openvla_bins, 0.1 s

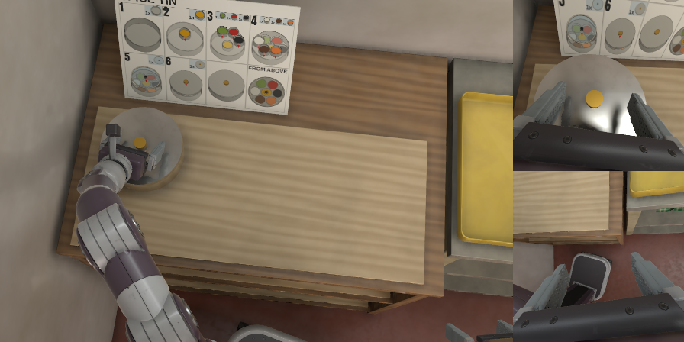R 410 297 1110, -20 -11 97, 98 -2 20, 94. L -270 -65 1379, 19 -45 87, 96 27 -7, 94. Base. Camera 1423, 1 -29 -96

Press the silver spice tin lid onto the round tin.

128 128 128 128 128 128 255 130 135 114 128 128 128 255 128 128 128
